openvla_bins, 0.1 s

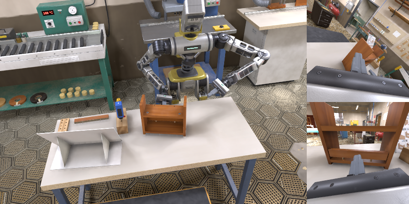R 76 44 1738, -2 65 -76, -99 -14 -9, 0. L 350 -43 1565, -78 51 -36, -61 -73 31, 0. Base. Camera 1194, -7 -79 -62

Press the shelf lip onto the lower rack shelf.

125 128 126 127 140 111 1 115 135 138 140 111 137 0 128 128 128
